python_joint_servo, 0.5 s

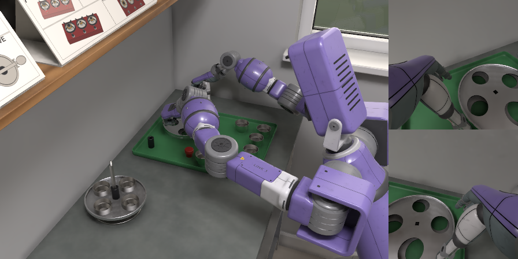R joints 111 34 -39 47 66 -74 8, 732 -293 79, -1 34 -94, 100 -1 -1, 67, tips 15 -9 124, 15 102 125, 6 44 74, -10 40 66. L joints 126 -2 -83 48 63 -63 70, 717 -111 80, 4 -34 -94, -99 -16 1, 66, tips 15 9 124, 15 -101 125, 6 -44 74, -10 -40 66. Torso joints 307. Base. Camera -8 983 952, 42 -71 -57, -86 -51 0
right.servo_j([1.931, 0.589, -0.677, 0.819, 1.148, -1.288, 0.141])
right.gripper.move(0.067)
right.move_thumb(0.015, -0.009, 0.124)
right.move_index(0.015, 0.102, 0.125)
right.move_middle(0.006, 0.044, 0.074)
right.move_ring(-0.010, 0.040, 0.066)
left.servo_j([2.206, -0.038, -1.453, 0.833, 1.097, -1.105, 1.228])
left.gripper.move(0.066)
left.move_thumb(0.015, 0.009, 0.124)
left.move_index(0.015, -0.101, 0.125)
left.move_middle(0.006, -0.044, 0.074)
left.move_ring(-0.010, -0.040, 0.066)
torso.move(0.307)
base.move(0.000, 0.000, 0.000)

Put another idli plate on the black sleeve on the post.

right.servo_j([1.903, 0.589, -0.671, 0.806, 1.150, -1.258, 0.120])
right.move_thumb(0.015, -0.010, 0.124)
right.move_index(0.015, 0.103, 0.125)
right.move_ring(-0.010, 0.041, 0.065)
left.servo_j([2.187, -0.055, -1.486, 0.806, 1.099, -1.069, 1.236])
left.gripper.move(0.069)
left.move_thumb(0.015, 0.011, 0.123)
left.move_index(0.015, -0.105, 0.124)
